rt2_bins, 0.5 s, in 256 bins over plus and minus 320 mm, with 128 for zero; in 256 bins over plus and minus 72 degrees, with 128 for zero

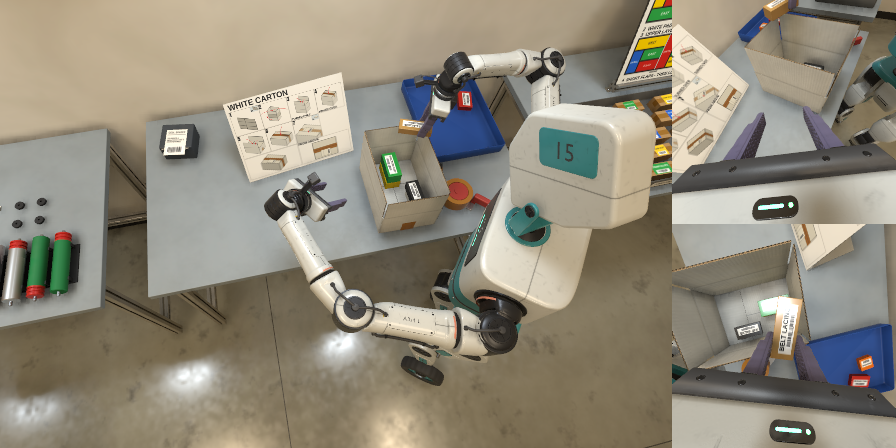R 408 -316 273, 15 2 -99, 30 -95 3, 39. L 556 25 254, -19 -68 -71, -96 27 0, 70. Base. Camera 297 530 1264, 18 -38 -91, -89 -46 1

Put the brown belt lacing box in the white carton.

0 123 176 97 128 127 162 254 128 128 128 128 128 128 115 128 128 128
